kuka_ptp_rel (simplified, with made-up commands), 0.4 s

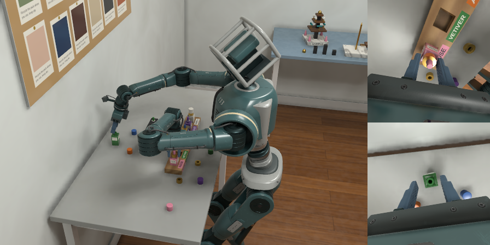R joints 85 11 -91 52 -104 71 36, 661 -79 99, 32 4 -95, 13 -99 0, 48. L joints 91 24 -102 120 -95 80 -162, 328 43 80, -1 0 -100, -98 -20 0, 35. Torso joints 390. Base. Camera -51 1496 1208, 19 -82 -54, -98 -22 0

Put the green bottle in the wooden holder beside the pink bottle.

R: PTP_REL {A1 -1.73, A2 -0.28, A3 -0.60, A4 -0.89, A5 -0.85, A6 -1.75, A7 0.35}
